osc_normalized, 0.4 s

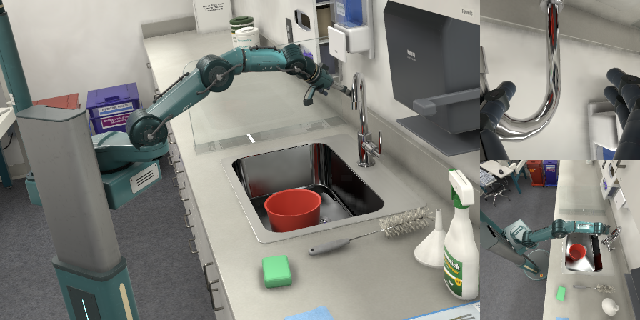R 597 -465 279, 73 -22 -65, 29 96 0, 85, tips 0 -50 122, 10 49 123, -10 49 123. Camera -1004 -1237 847, 74 54 -39, 54 -83 -13

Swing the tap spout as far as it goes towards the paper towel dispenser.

[0.014, -0.048, 0.004, 0.000, 0.000, 0.000, -0.61, 0.000, 0.000, 0.000, 0.000, 0.000, 0.000, 0.000, 0.000, 0.000]
